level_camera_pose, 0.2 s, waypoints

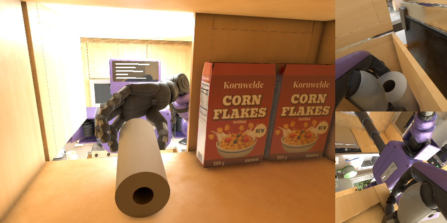R -425 250 965, 99 0 14, -11 57 81, 5, tips 29 61 194, 31 106 197, 11 79 110, -17 75 98, -39 74 89. L -72 227 509, 15 32 -94, 98 6 17, 107, tips 31 -23 219, 38 -146 221, 7 -168 219, -22 -169 213, -48 -170 185. Camera 310, 1 27 96, 100 -2 0
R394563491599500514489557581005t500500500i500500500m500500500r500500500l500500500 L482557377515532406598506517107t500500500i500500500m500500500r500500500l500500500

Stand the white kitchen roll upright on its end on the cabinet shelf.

R394563491599500514489557581000t502517493i503480491m500499501l501499500 L478550375513522403599507515092t501492500i499508500
